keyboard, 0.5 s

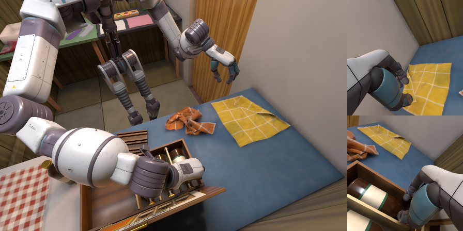R 21 625 182, 1 100 -1, 94 -1 34, 17, tips 20 32 153, 23 82 155, 9 56 80. L 218 521 618, 20 97 -12, -86 24 46, 26, tips 21 -35 153, 30 -81 155, 6 -81 154. Base. Camera 717, -5 79 61, 100 6 0

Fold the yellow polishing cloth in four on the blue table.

R> d1 r69 w42 z9 thumb 0 0 1 index 0 2 1 middle 0 -3 10
